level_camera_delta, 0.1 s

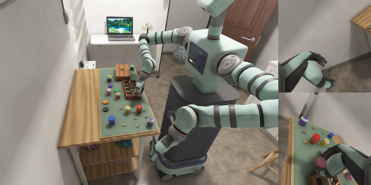R 40 624 810, 0 100 0, -64 0 -77, 29, tips 13 19 104, 20 60 105, 6 61 105. L 110 549 321, 0 100 1, 79 0 61, 50, tips 12 -8 104, 20 -70 105, 5 -70 105. Base. Camera 695, 4 60 80, 100 -6 0

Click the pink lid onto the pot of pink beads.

R451486512500504500485t503530489i498483495m499484494 L500500500500500500501t500500500i500500500m500499500 B500500500
